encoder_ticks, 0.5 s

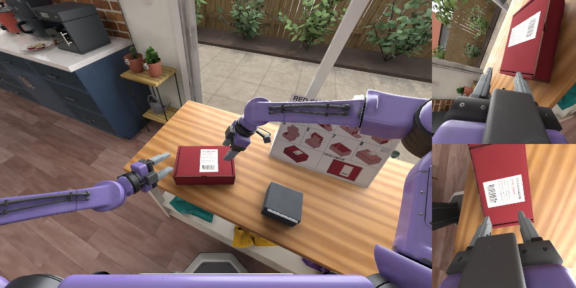R joints 121 30 53 101 -36 -56 -27, 503 -43 157, 2 38 -92, 100 1 3, 60. L joints 148 72 -2 140 -48 30 -134, 458 184 139, 76 -54 -36, -47 -7 -88, 50. Torso joints 733. Base. Head 0 50. Camera 127 0 645, 64 0 -77, 0 -100 0
3425,2387,2649,3193,1639,1407,1738,60,3732,2870,2030,3645,1502,2385,523,50,733,0,0,2048,2048,2618

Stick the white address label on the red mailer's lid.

3439,2463,2654,3198,1658,1339,1711,60,3726,2871,2034,3644,1501,2386,522,50,734,0,0,2048,2050,2617
